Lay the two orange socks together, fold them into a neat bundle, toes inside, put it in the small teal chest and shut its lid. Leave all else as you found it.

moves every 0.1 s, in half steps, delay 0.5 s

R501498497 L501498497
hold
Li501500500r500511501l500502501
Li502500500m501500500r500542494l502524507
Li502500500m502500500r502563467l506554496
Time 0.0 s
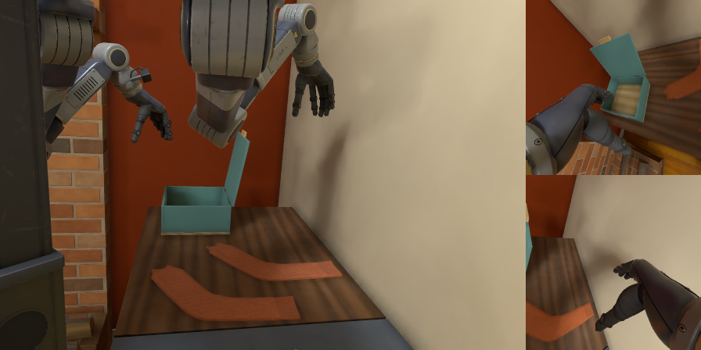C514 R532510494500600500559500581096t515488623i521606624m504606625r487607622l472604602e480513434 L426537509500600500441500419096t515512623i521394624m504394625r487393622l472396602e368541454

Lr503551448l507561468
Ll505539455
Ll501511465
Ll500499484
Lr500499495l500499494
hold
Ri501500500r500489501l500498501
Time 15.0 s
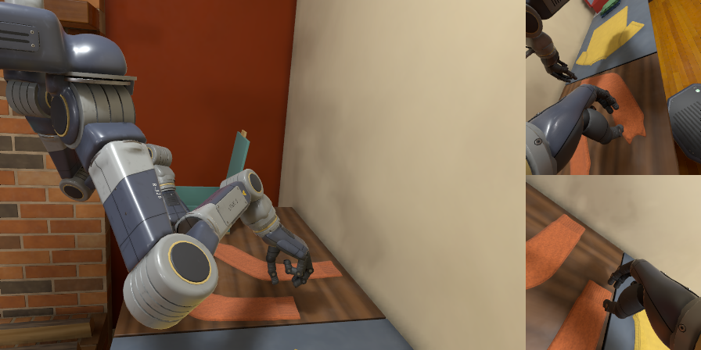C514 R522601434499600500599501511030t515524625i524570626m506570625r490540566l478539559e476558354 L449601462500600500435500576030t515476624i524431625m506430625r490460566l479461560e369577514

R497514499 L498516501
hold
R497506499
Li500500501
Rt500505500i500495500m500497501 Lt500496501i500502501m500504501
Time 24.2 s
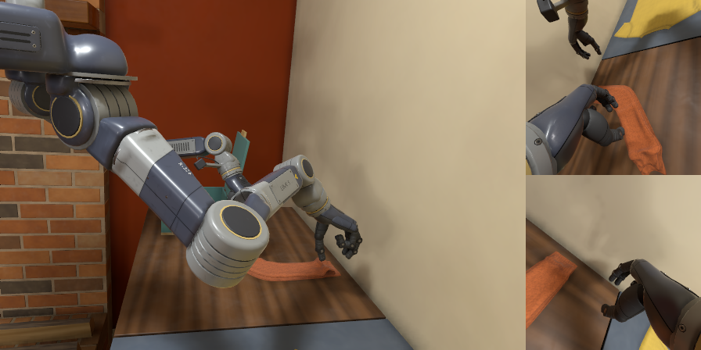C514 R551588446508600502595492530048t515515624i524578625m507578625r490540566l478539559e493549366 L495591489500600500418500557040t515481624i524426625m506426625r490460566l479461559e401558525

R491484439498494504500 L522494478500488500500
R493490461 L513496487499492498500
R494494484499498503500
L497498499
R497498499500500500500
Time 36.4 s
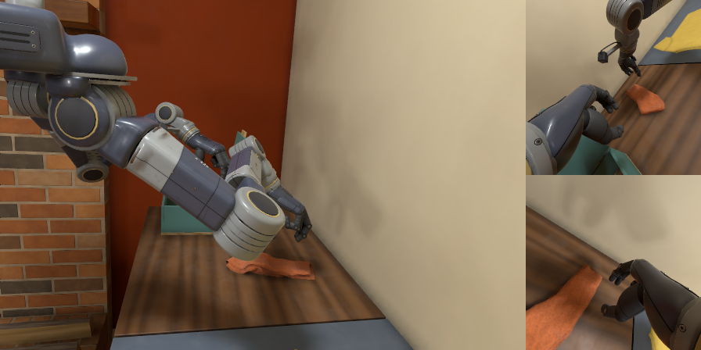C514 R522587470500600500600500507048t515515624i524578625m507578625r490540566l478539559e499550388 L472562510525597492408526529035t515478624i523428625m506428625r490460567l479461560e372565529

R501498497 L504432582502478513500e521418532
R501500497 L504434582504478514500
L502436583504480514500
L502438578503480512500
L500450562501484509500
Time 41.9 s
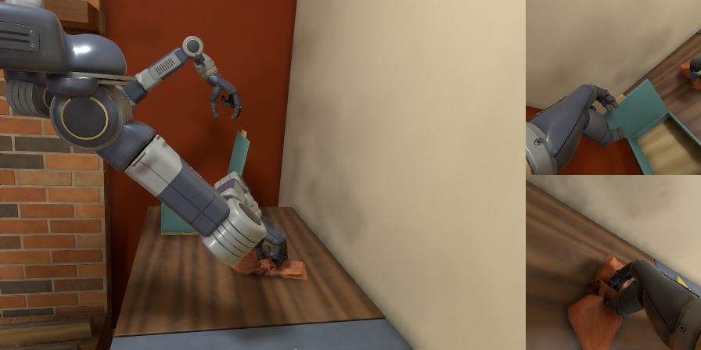C514 R515613479501600500600500493013t514529625i524556626m506558625r490540566l478539559e493560402 L471523559500600500401500489040t515481624i523426625m506426625r490460567l479461560e386519548

Rr500500497l501501497
Rr500500497
Rr500500497l500500498
Rr500500497l500500498
Rr500500497l500500498
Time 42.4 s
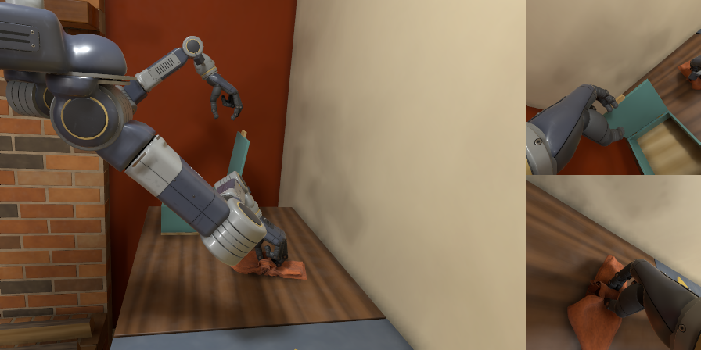C514 R515613479500600501600500493012t515529624i524554626m506557624r490540565l479539559e493560402 L471523559500600500401500489040t515481624i523426625m506426625r490460567l479461560e386519548

Rr500501498l500501498
Rr500501498l500501498
hold
R496504498r499501499
R493488497
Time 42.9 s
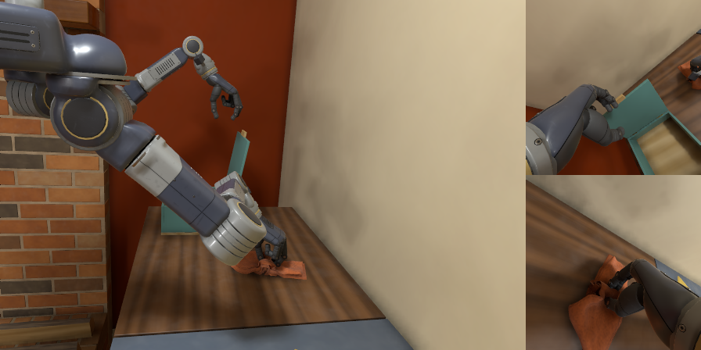C514 R515613479500600501600500493010t514530624i523554626m506556624r490540560l479540555e493560402 L471523559500600500401500489040t515481624i523426625m506426625r490460567l479461560e386519548

R489470498
R484454498t501507499e512484507
R480444499e515480512
R471434500i499495498m500497499e513480516
R462426501501500504500t501508498e512480521
R461424502499500510500i499494498
R463432503500500514500
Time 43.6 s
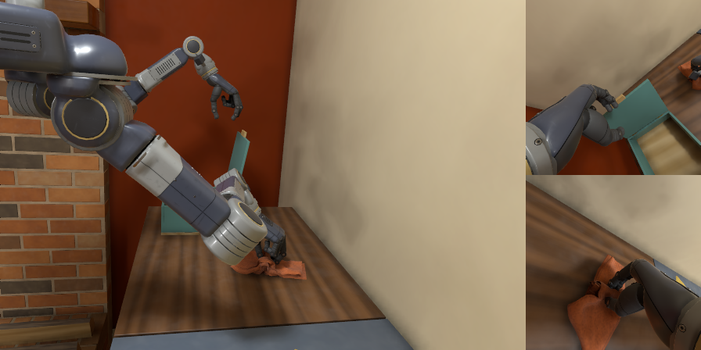C514 R514610479500600500600500493009t514531624i523553626m506556624r490542558l478541552e493559402 L472523560500600500401500489040t515481624i523426625m506426625r490460567l479461560e386519548

R471448500501500512500
R480466499500500507500
R490484499
hold
hold
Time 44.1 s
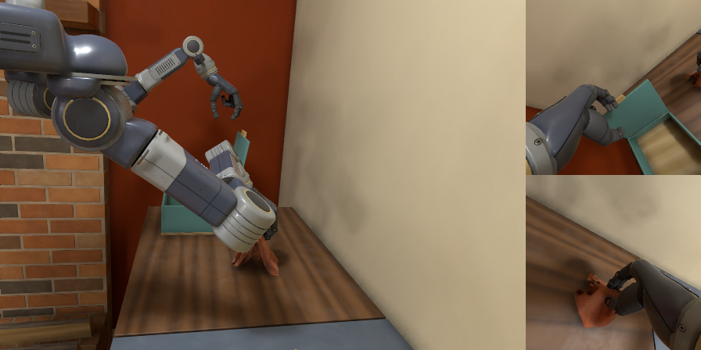C514 R506592480497600500600504493008t514531624i523553626m507555624r490542558l478541552e497554406 L472523559500600500401500489040t515481624i523426625m506426625r490460567l479461560e386519548

hold
hold
hold
hold
hold
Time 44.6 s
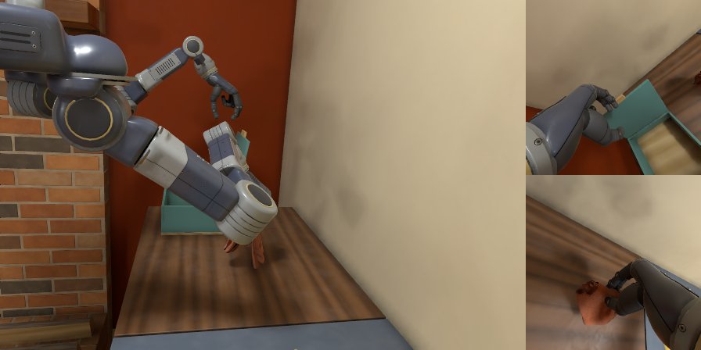C514 R501584480490600501599510493008t514531624i524553626m507556624r490542558l478541552e497553409 L472523560500600500401500489040t515481624i523426625m506426625r490460567l479461560e386519548

hold
hold
hold
hold
hold
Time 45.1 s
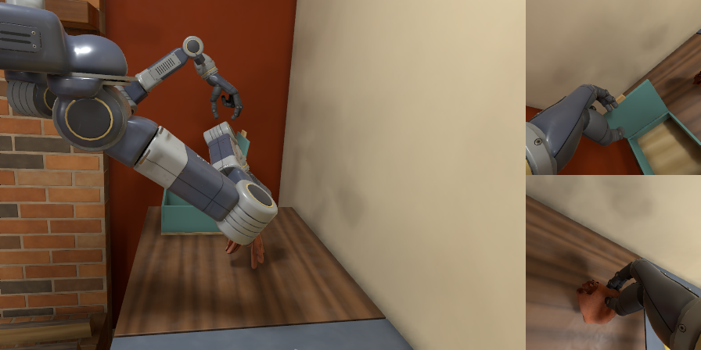C514 R501584480490600501599510493008t514531624i524553626m507556624r490542558l478541552e497553409 L472523560500600500401500489040t515481624i523426625m506426625r490460567l479461560e386519548

hold
hold
R511518498501500504500
R524538496502500511500
R539548493503500515500e497508473
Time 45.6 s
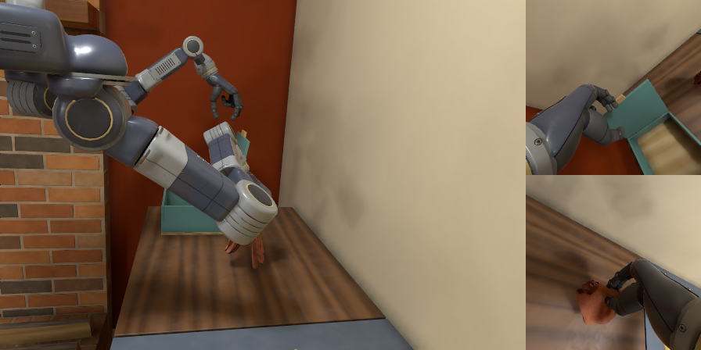C514 R501584480490600501599510493008t514531624i524553626m507556624r490542558l478541552e497553409 L472523560500600500401500489040t515481624i523426625m506426625r490460567l479461560e386519548

R552552495502500518500
R560550493501500519500
R563546494501500519500
R563542494502500518500
R562540492504500517500
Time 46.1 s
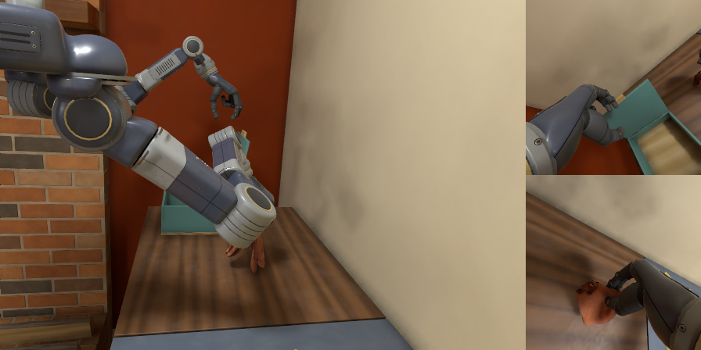C514 R503588480487599501599513493008t514531624i524553626m507555624r490542558l478541552e496554406 L471523560500600500401500489040t515481624i523426625m506426625r490460567l479461560e386519548

R556536494502500513500
R547530495501500509500
R538522496502500506500
R529514497
R515506497t501504499i500500499m499501501r500500502l501500501
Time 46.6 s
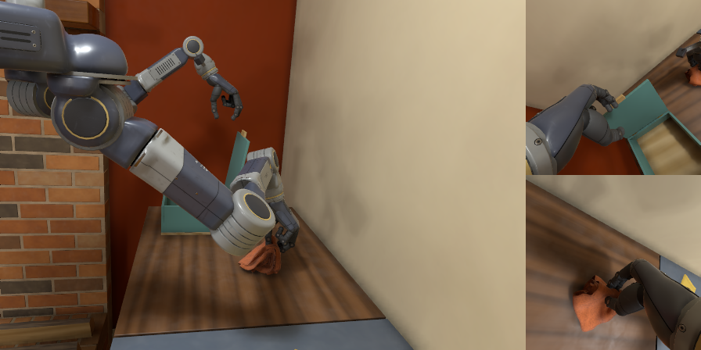C514 R519602479469595502595531493008t514531624i524553626m507555624r490542558l478541552e496555402 L472523560500600500401500489040t515481624i523426625m506426625r490460567l479461560e386519548

R506502498t501498500i501510501m500509501r501498503l500500502
R503498498t501494500i500515500m500513501r500500505l501498505
R503496498t501493500i499514500m500512500r500499504l500499503
R503496498t500494500i499509499m500506500
R503498498t500498500i500503500r500500502l500500502
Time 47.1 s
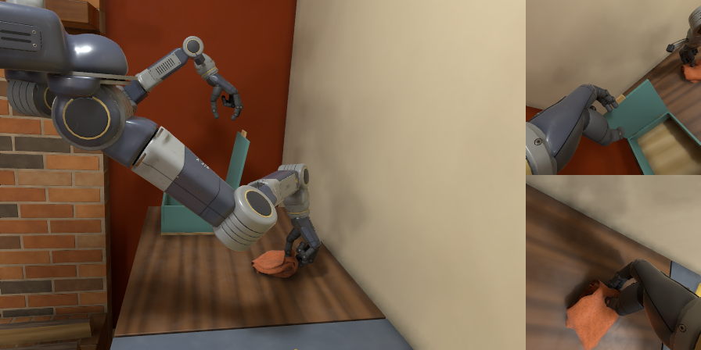C514 R531610478460592502592540494008t514531624i524553626m507555624r490542558l478541552e497554404 L472523559500600500401500489040t515481624i523426625m506426625r490460567l479461560e386519548

R503498498r500500502
R503498498r500500502
R502496499r500500502l500500501
R502496499e507490503
Rr500500501
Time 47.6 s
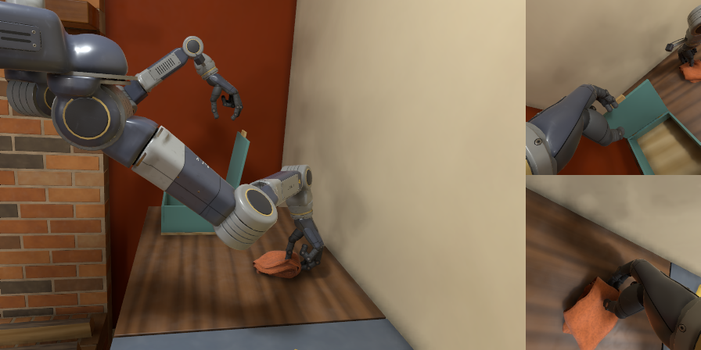C514 R533610478461592503592539494029t515525624i523569626m506569625r490540563l478540557e497553405 L472523559500600500401500489040t515481624i523426625m506426625r490460567l479461560e386519548

Rl501499501
hold
hold
hold
R508482497t500492500i500508500m500508500
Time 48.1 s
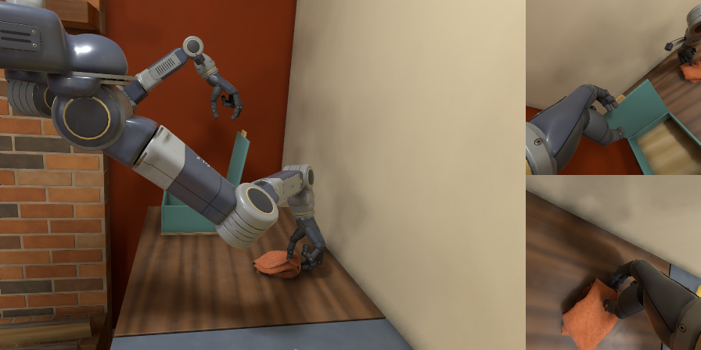C514 R534609478461592503592539494030t515524624i524569626m506569625r490541566l478540559e498552405 L472523559500600500401500489040t515481624i523426625m506426625r490460567l479461560e386519548

R515466497t500484500i500516500m500516500
R515462497501494497500t500477500i500523499m500522500
R509468499502486496500t500475500i500526499m500526500
R497478499506476494500t500480499i500521498m500522500
R488486501507470493500t500487498
R486490500506468491500
R486490500506466491500t500497499
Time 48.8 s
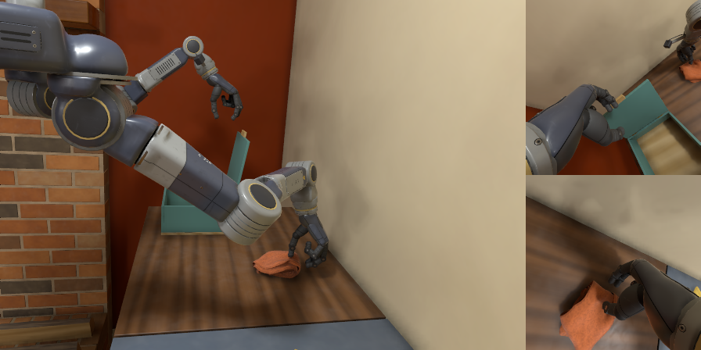C514 R536606477461592503592539494044t515517625i524577626m507577625r490540566l479539560e499550405 L472523559500600500401500489040t515481624i523426625m506426625r490460567l479461560e386519548

R484490501507464493500e499502477
R484490501507464493500e499502477
R486492500506466491500e497504478
R484492498506466491500e496506479
R484490498507466493500e496504479
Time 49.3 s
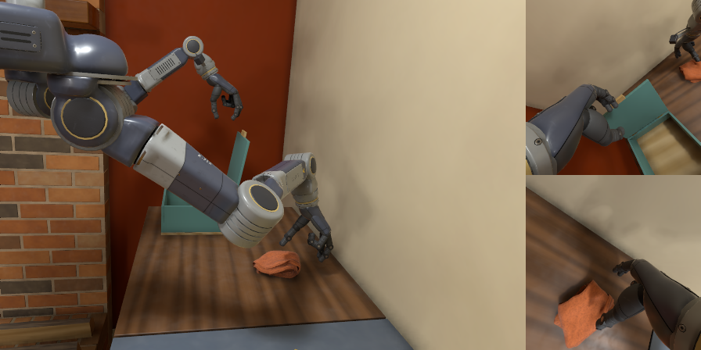C514 R536600478467594498593533516096t515489623i524605624m507606626r490540566l479539560e499551400 L472523559500600500401500489040t515481624i523426625m506426625r490460567l479461560e386519548

R486492500507466493500e497504481
R486492500506466491500
R486490500506466491500
R486490500507466493500
R484492498507466493500
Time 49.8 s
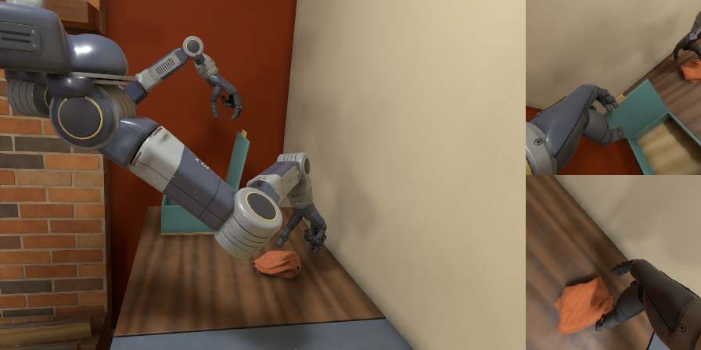C514 R533598478476597494584524548096t515488623i524605624m507606626r490540566l479539560e498552393 L472523559500600500401500489040t515481624i523426625m506426625r490460567l479461560e386519548

R484492498507466493500
R484492498506466491500
R486490500506466491500e500496486
R484490498507466493500e500494486
R484490498507466493500
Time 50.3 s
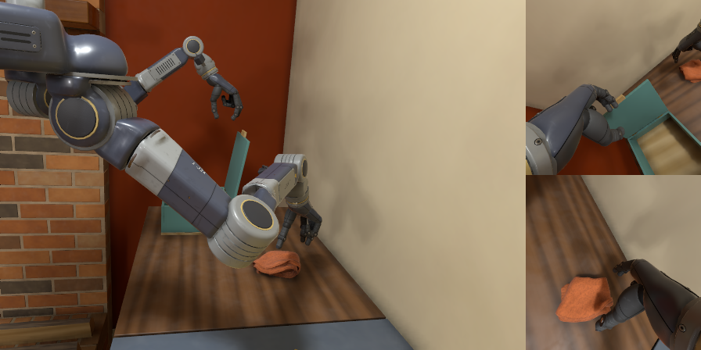C514 R529596478485599494565514574096t515488623i524605624m507606626r490540566l479539560e497553387 L472523559500600500401500489040t515481624i523426625m506426625r490460567l479461560e386519548

R484492498507468493500
R488494501506476494500
R492494498502484496500
R496496498501490497500
hold
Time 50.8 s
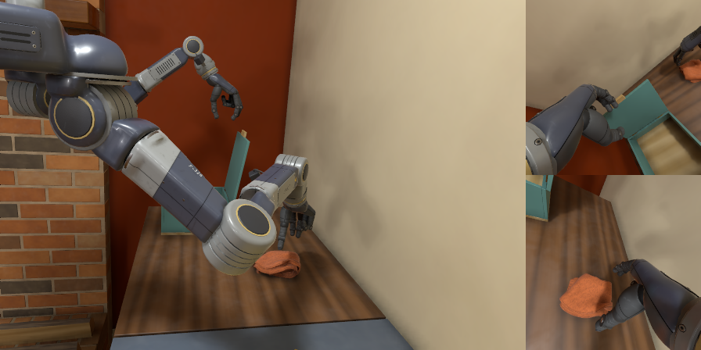C514 R526594478495600497538505592096t515488623i524605624m507606626r490540566l479539560e496554382 L472523559500600500401500489040t515481624i523426625m506426625r490460567l479461560e386519548

hold
hold
hold
hold
hold
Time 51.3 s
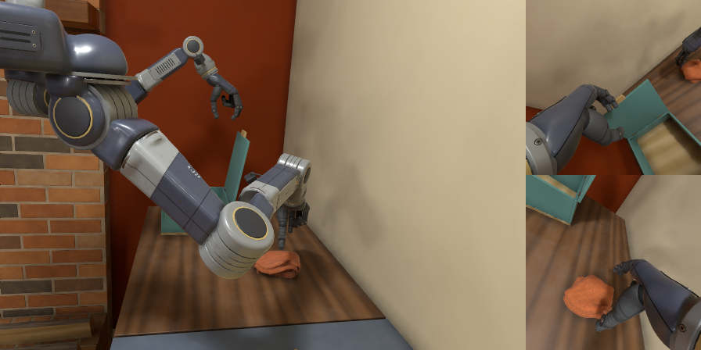C514 R524593478500600500519500598096t515488623i524605624m507606626r490540566l479539560e495554380 L472523559500600500401500489040t515481624i523426625m506426625r490460567l479461560e386519548

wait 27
R497502499
R496522501
R492544503
R492556503
R494558502e486520504
R494554499e488516503
R496548498e489516505
R497544499e490514507
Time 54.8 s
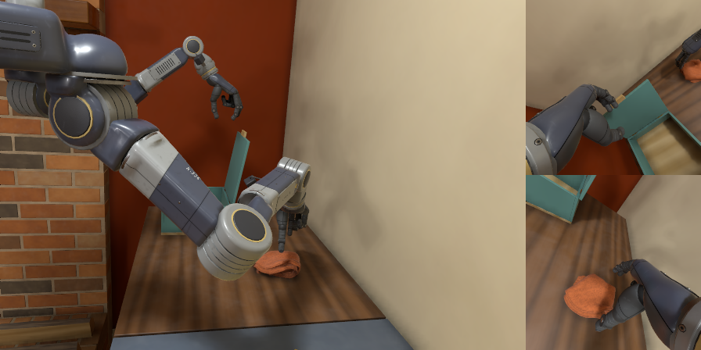C514 R523596479500600500519500598096t515488623i524605624m507606626r490540566l479539560e494555380 L472523559500600500401500489040t515481624i523426625m506426625r490460567l479461560e386519548

R500538500
R499522498
hold
hold
Rt500509501i500493501m500496500
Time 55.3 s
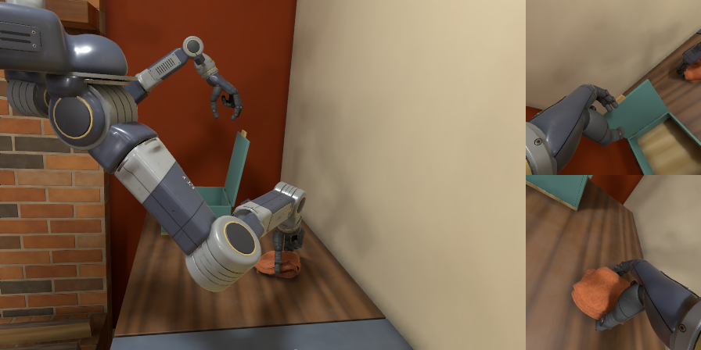C514 R522611479500600500519500598096t515488623i524605624m507606626r490540566l479539560e490560381 L472523559500600500401500489040t515481624i523426625m506426625r490460567l479461560e386519548

Rt500517501i500483501m500488500
hold
Rt500513500i500487500m500487500
Rt500515500i500487500m500487500
Rt500516500i500487500m500487500 L499498498
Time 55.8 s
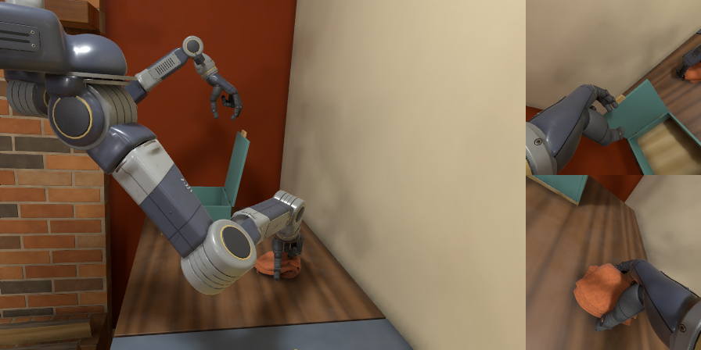C514 R522615479501600501519499598096t515488623i524605624m506606625r490540566l479539560e489562382 L472523559500600500401500489040t515481624i523426625m506426625r490460567l479461560e386519548

Rt500516500i500488500m500488500
Rt500512500i500488500m500488500
Rt500510500i500493500m500488500
Rt501509500i500495500m500488500
Rt501500500i500499500m500499500
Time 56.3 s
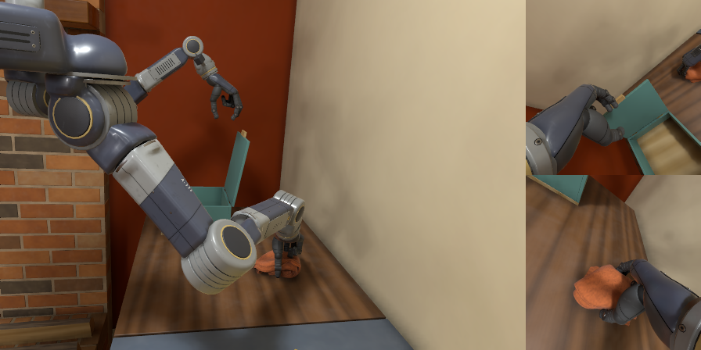C514 R522615479500600500519500598062t515509624i524582625m506590625r490540566l479539560e489562382 L471523559500600500401500489040t515481624i523426625m506426625r490460567l479461560e386519548

Rt501506499i499496500m500499500r500500499l500501499
Rt501511498i499493499m500497499r500500497l500500497
Rt501514498i499492499l501500497
Rt501511498m500495499r500500497l501500497
Rt500508498i500494499m500496499r500500497l501501497
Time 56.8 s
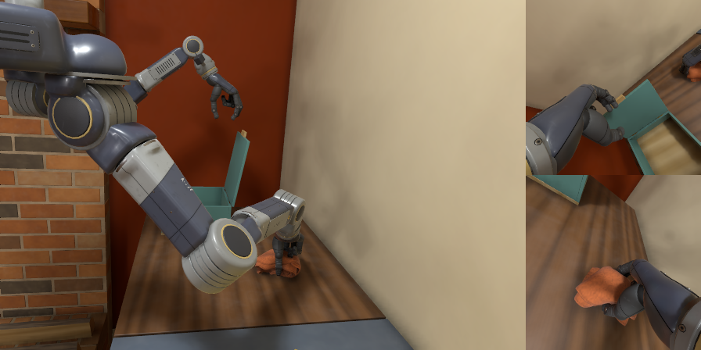C514 R522615479500600500519500598038t515519625i524570625m506573625r490540566l479539560e489562382 L472523559500600500401500489040t515481624i523426625m506426625r490460567l479461560e386519548

Rt500506499i500494499m500496499
Rt500505499m500496499r500500497l500500498
Rt500505499i499496499l500500498
Rt500505499i499496499m499497500r500501497l500500498
Rl500501498
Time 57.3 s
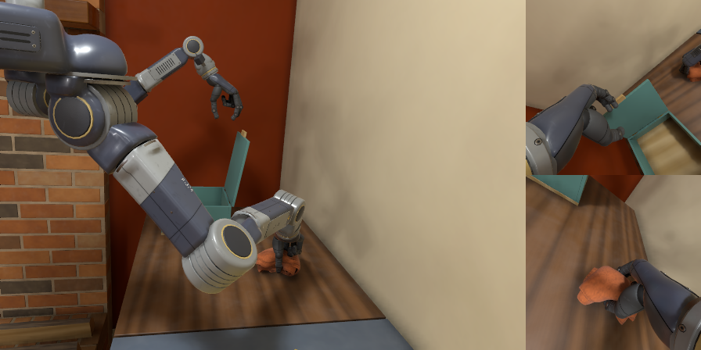C514 R522615480500600500519500598023t516529623i523564625m507570624r490540563l479539556e489562382 L472523560500600500401500489040t515481624i523426625m506426625r490460567l479461560e386519548

Rt500505499i500496499m500497500r500501498
Rt500505499i500496499r500501498l500501499
R498498497i500495499l500501499
R498480497t500505499m500498499
R497458499t500506499r499501499
R495442503m500497500
R486436507i499496500
R469430515t500506499e522474507
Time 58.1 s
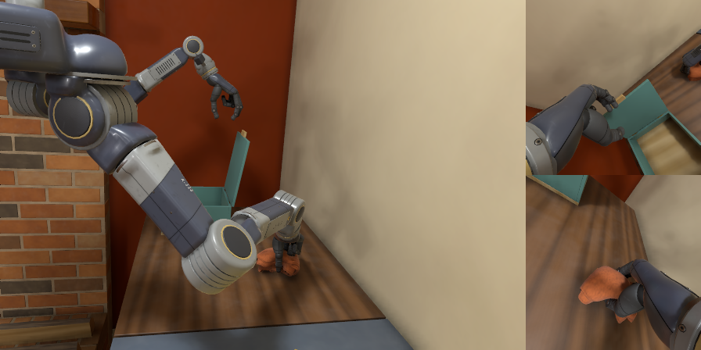C514 R522615479500600500519500598014t516533623i523560624m506565624r490542557l479541552e489562382 L472523559500600500401500489040t515481624i523426625m506426625r490460567l479461560e386519548

R459424525t500507498i499494499m500497499e526472514
R454426528e526474521
R454432528501498502500t500508498m499497499e524474525
R461446521i499494498
R473462513
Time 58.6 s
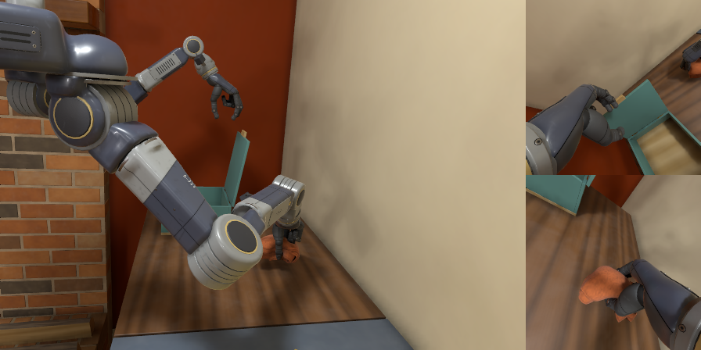C514 R521604480500600500519500598012t516534623i524559625m507563624r490543556l478541551e491559381 L472523559500600500401500489040t515481624i523426625m506426625r490460567l479461560e386519548

R486480507m500497499
hold
hold
hold
hold
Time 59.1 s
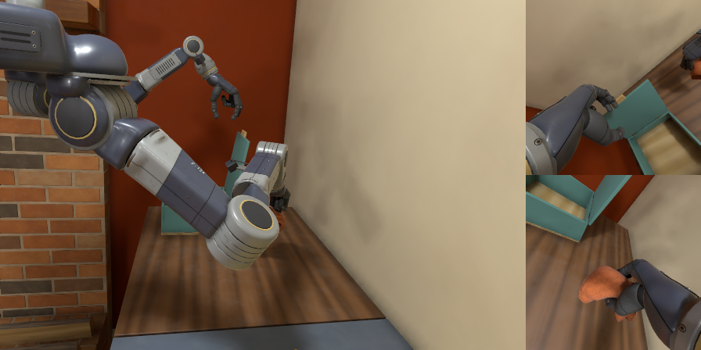C514 R510586487500600500518500598011t516534623i523558625m506562624r490543556l478541551e497552386 L472523560500600500401500489040t515481624i523426625m506426625r490460567l479461560e386519548

R481496510
R459494522500498500500
R438490536
R424488545500498500500
R416486551e507490560
R416486551500498500500e505486566
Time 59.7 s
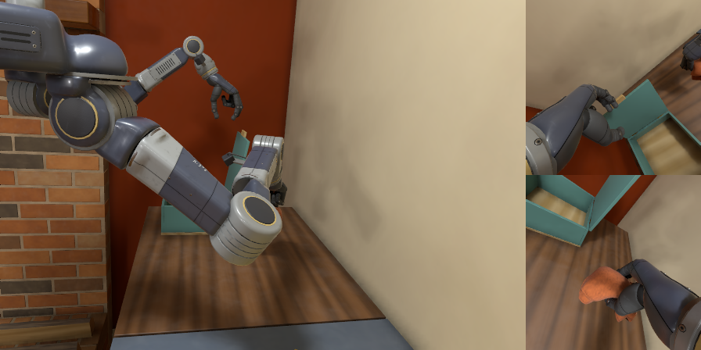C514 R508583488500600500518500598010t516534623i523557625m506561624r490543556l478541551e498552387 L472523559500600500401500489040t515481624i523426625m506426625r490460567l479461560e386519548

R416486551e502488571
R416486551500498500500
R416486551
R416488551502498499500
R418488554502496499500e481482580
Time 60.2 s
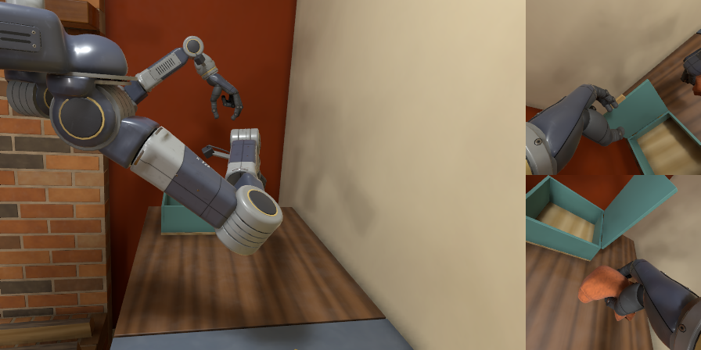C514 R492581499500600500516500599010t516534623i523557625m506561624r490543556l478541551e499551398 L472523560500600500401500489040t515481624i523426625m506426625r490460567l479461560e386519548

R424490560e476476583
R434494570e469478583
R447498579501498502500e460478581
R464504586
R477508592502498499500
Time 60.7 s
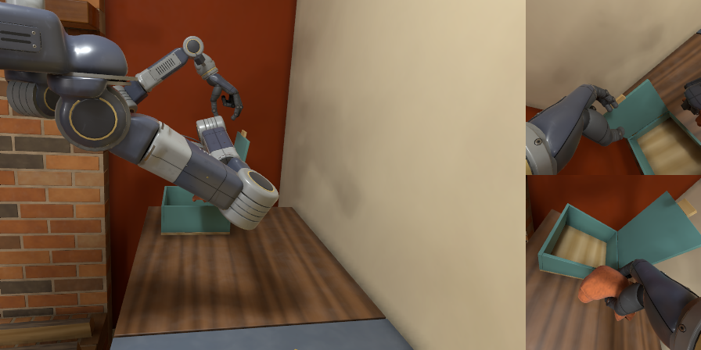C514 R469578513500600500515500599010t516534623i523557625m506561624r490543556l478541551e497548419 L472523560500600500401500489040t515481624i523426625m506426625r490460567l479461560e386519548

R489510592
R496510584
R500510565
R501506545503498501500
R502502521
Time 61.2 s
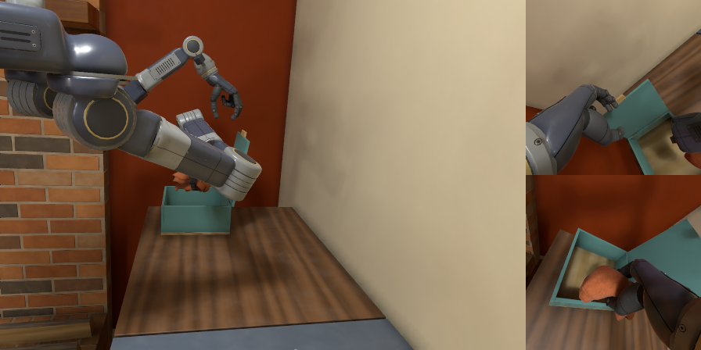C514 R453577534499600499513501599010t516534623i523557625m506561624r490543556l478541551e488542441 L471523560500600500401500489040t515481624i523426625m506426625r490460567l479461560e386519548

R502498503
hold
hold
hold
hold
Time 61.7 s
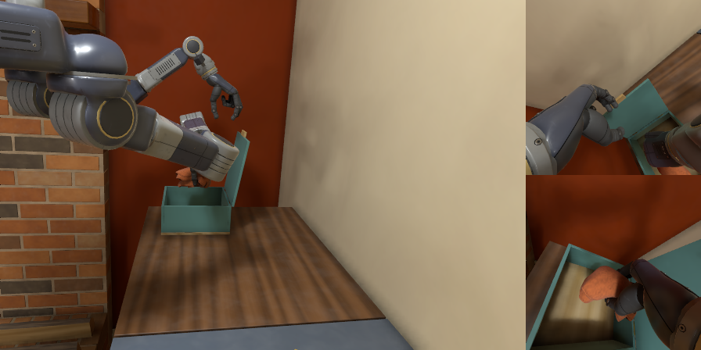C514 R451580555500600499511501599010t516534623i523557625m506561624r490543556l478541551e475537455 L471523560500600500401500489040t515481624i523426625m506426625r490460567l479461560e386519548

R501520497
R501546497e496512498
R499570496
R501582494
R499582496
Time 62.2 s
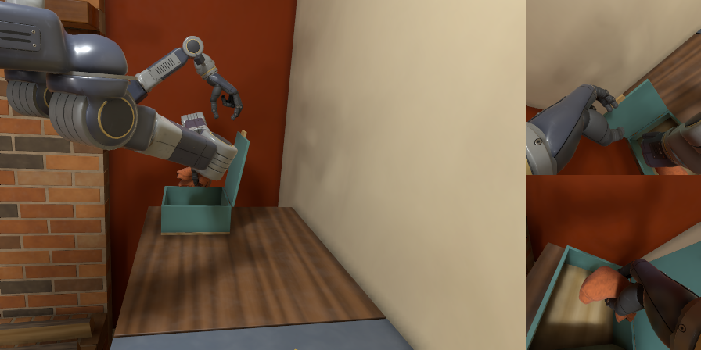C514 R451580556500600500511500599010t516534623i523557625m506561624r490543556l478541551e475537456 L472523560500600500401500489040t515481624i523426625m506426625r490460567l479461560e386519548

R499568496
R499552496
R499540496
R498534497
R499528498
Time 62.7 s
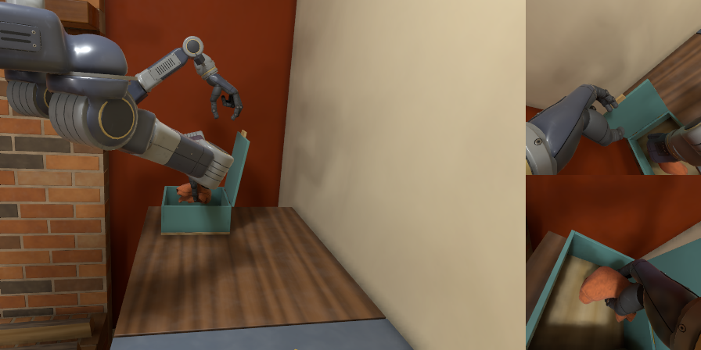C514 R451597555500600500511501599010t516534623i523557625m506561624r490543556l478541551e473542454 L472523560500600500401500489040t515481624i523426625m506426625r490460567l479461560e386519548

R501516497t499498500i501504501m500506501r500500502l500499501
Rt499480502i501522502m500521502r501497504l501499503
Rt499467501i500535500m500529501r500498508l500499505
Rt500468500i499530499m500525500r500499507l500499504
Rt500481499r500500505
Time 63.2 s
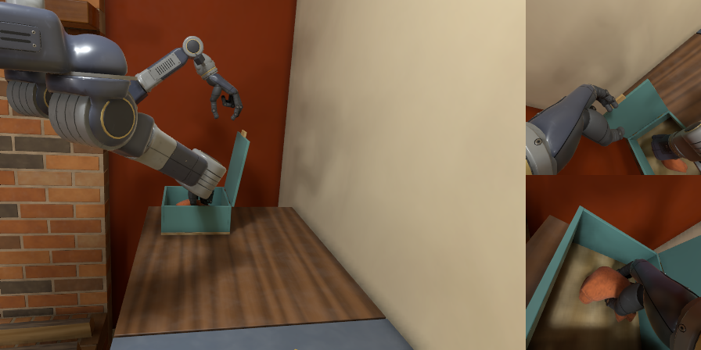C514 R451610555500600500511500599010t516534623i523557625m506561624r490543556l478541551e469547454 L471523560500600500401500489040t515481624i523426625m506426625r490460567l479461560e386519548

Rt500494499l500500502
Ri500501500
hold
Rl501500501
hold
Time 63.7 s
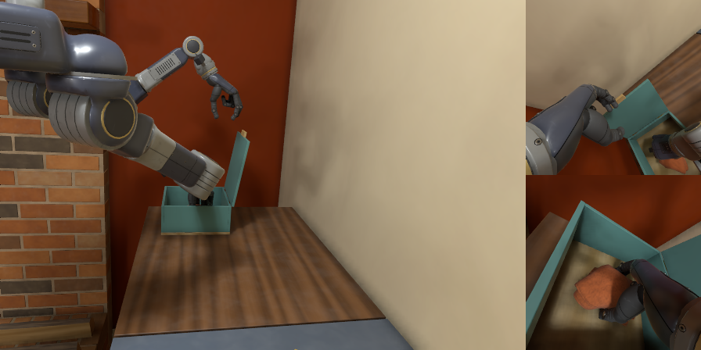C514 R451611555500600500511500599075t515501625i523592626m506591626r490540564l478540556e468548454 L472523560500600500401500489040t515481624i523426625m506426625r490460567l479461560e386519548

Rl500500501
hold
Rl500499501
hold
hold
R499498496
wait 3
R499478496
R499454496
R501440497e518476505
R498436497e516472506
R495420496e516468506
R492408488e519470504
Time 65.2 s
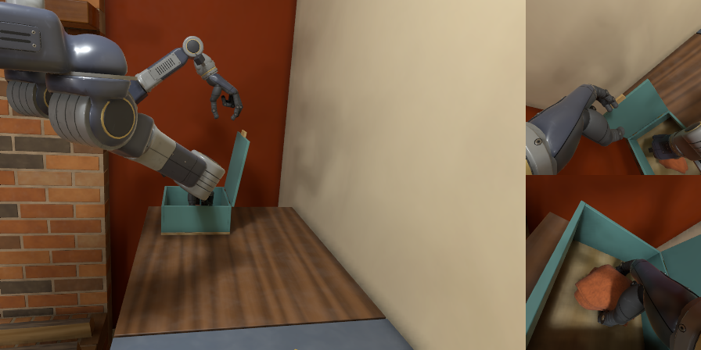C514 R451611555500600500511500599080t515499624i523594626m506594625r490540566l478539559e468548454 L471523560500600500401500489040t515481624i523426625m506426625r490460567l479461560e386519548

R500414464500502500500e536478486
R512430435500506500500e551494464
R523456412500508500500e557508445
R529480399498506501500e556520432
R530490394498506501500e550526424
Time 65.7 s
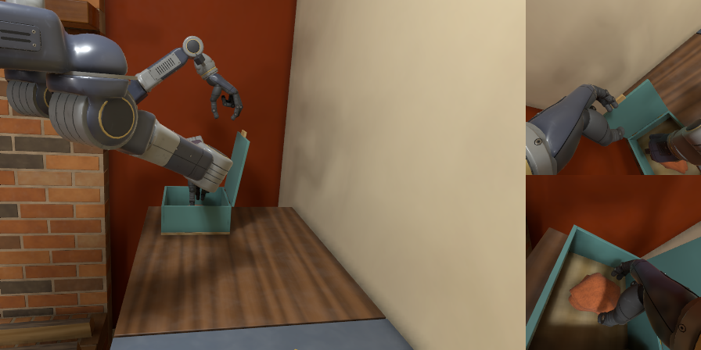C514 R451595555500600500511500599080t515499624i523594626m506594625r490540566l478539559e473542454 L472523560500600500401500489040t515481624i523426625m506426625r490460567l479461560e386519548

R530492394497508499500e543528421
R530492394497508499500e536526421
R531494395498508501500e530524415
R531494398498508501500e525520414
R527494403498506501500e518518418
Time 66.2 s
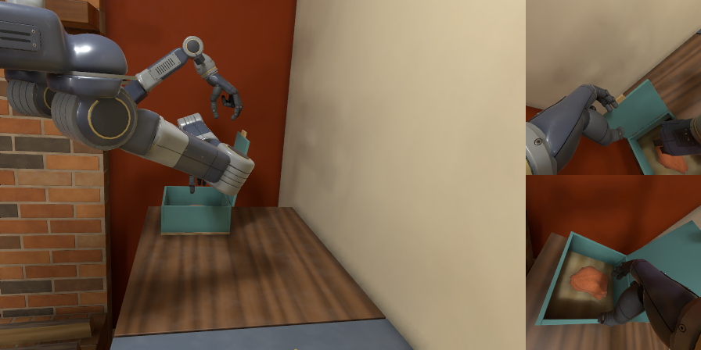C514 R455579538500600501516499599080t515499624i523594626m506594625r490540566l478539559e487542442 L472523560500600500401500489040t515481624i523426625m506426625r490460567l479461560e386519548

R522494421497504499500
R516496444497504499500
R507498471
hold
hold
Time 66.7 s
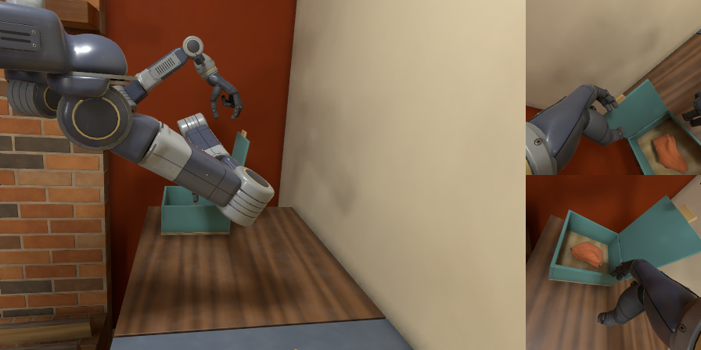C514 R463577509500600501524499597080t515499624i523594626m506594625r490540566l478539559e496549419 L472523560500600500401500489040t515481624i523426625m506426625r490460567l479461560e386519548

hold
hold
hold
L517498501
L539500505
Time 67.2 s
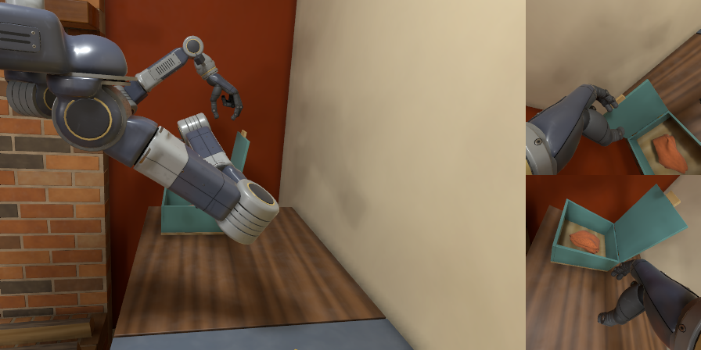C514 R467576497500600500526500596080t515499624i523594626m506594625r490540566l478539559e498552408 L472523560500600500401500489040t515481624i523426625m506426625r490460567l479461560e386519548

L558502507
L564504510
L556512508
L538524503e524496489
L518532502
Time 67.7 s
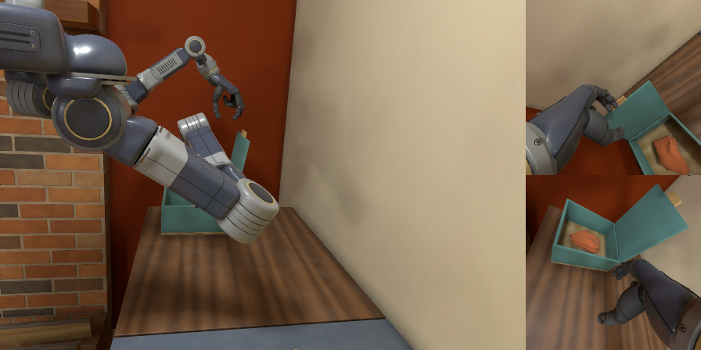C514 R467576497500600500526500596080t515499624i523594626m506594625r490540566l478539559e498552408 L474522560500600500401500489040t515481624i523426625m506426625r490460567l479461560e387519548

L506536501
L502538499
L499532498
L499518498
hold
